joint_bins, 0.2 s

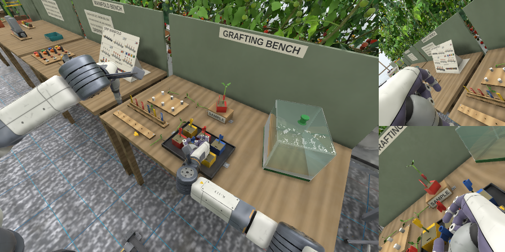R joints 35 -3 -74 72 -46 -68 172, 614 134 100, 77 59 -24, 60 -80 -4, 16, tips 17 25 107, 17 69 108, 7 43 74, -10 41 66, -21 39 60. L joints 47 65 -33 127 27 -93 66, 549 375 343, 35 18 -92, -81 -43 -40, 46, tips 15 -3 127, 15 -86 120, 6 -43 74, -10 -40 66, -22 -39 59. Torso joints 771. Base. Head 15 45. Camera 129 21 665, 68 18 -71, 26 -97 0

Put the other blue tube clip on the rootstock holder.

123 127 134 126 122 135 126 43 128 128 128 128 128 128 128 128 128 128 128 128 128 128 128 128 128 128 128 128 128 128 108 128 128 128 129 135 123 128 128 128 128 128 128 128 128 128 128 128 128 128 128 128
